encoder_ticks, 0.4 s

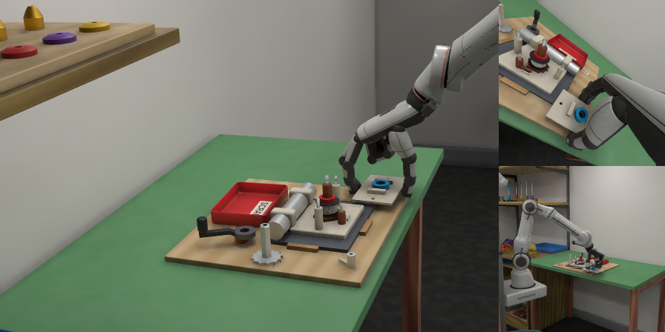R joints 31 4 121 35 39 -84, 550 -179 37, 0 1 -100, 99 15 0, 92, tips 22 10 177, 34 123 178, 9 123 178, -14 60 81, -31 59 73. Torso joints 324. Base. Camera -66 1254 659, 52 -78 -34, -84 -53 -6
2406,2099,3424,2451,2488,1095,92,22,10,177,34,123,178,9,123,178,-14,60,81,-31,59,73,324,0,0,2048

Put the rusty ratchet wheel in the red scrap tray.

2406,2097,3422,2447,2491,1099,100,22,5,177,34,127,178,9,127,178,-14,57,90,-31,57,81,324,0,0,2048
